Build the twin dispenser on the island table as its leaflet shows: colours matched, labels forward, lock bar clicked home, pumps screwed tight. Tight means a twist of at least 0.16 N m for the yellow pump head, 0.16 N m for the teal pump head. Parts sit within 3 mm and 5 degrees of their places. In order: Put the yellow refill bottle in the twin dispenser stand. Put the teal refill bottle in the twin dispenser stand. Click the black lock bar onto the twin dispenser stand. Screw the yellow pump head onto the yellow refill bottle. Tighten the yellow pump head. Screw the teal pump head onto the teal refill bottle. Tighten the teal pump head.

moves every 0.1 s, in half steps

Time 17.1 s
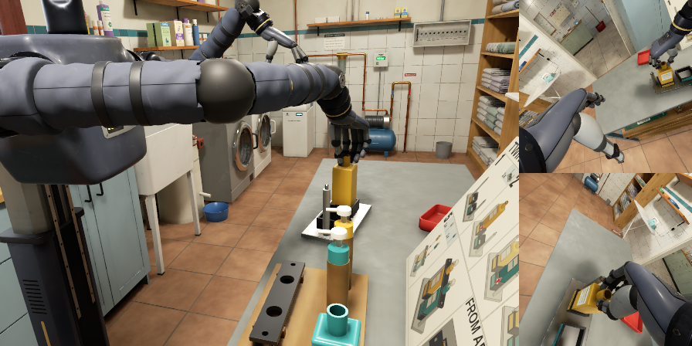C519 R548568466503600499563499578016t515531624i521562625m504563626r487558622l473560609e486515383 L517520534500600500402500517096t515512623i521394624m504394625r487393622l472396602e441519575

R500522500
R498514500
hold
hold
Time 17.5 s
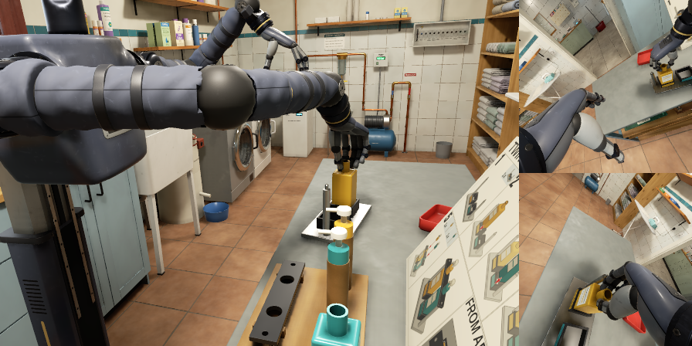C519 R548571466503600499563499578016t515531624i521562625m504563626r487558622l473560609e486517383 L517520534500600500402500517096t515512623i521394624m504394625r487393622l472396602e441519575

hold
Rt500503499i500499500m500498499
R500498500t500499500i500499500m500499500
Rt500499500i500502500m500502500r500502500l500502500
R500498500t500498500i500503500m500503500r500503500l500503500
Rt500497500i500505500m500504500r500505500l500505500
Rt500492500i500508500m500509500r500510500l500512500
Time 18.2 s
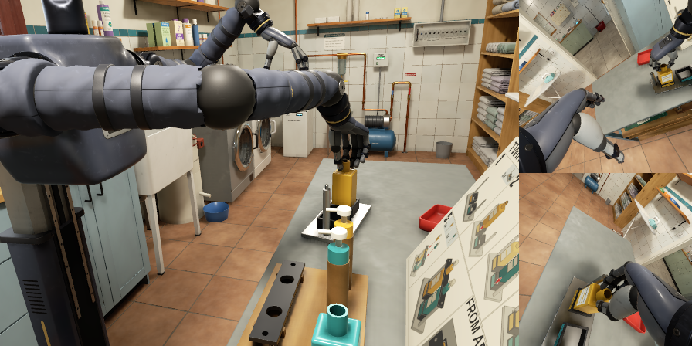C519 R548571466503600499563499578022t515529624i521566625m504566626r487561622l473562609e486517383 L517520534500600500402500517096t515512623i521394624m504394625r487393622l472396602e441519575

Rt500492500i500507500r500510500l500513500
Rr500510500
Rt500499500i501500500m500499499r500504500l500503500
R500488498t500493500i500507500m500506499r500509500l500508500
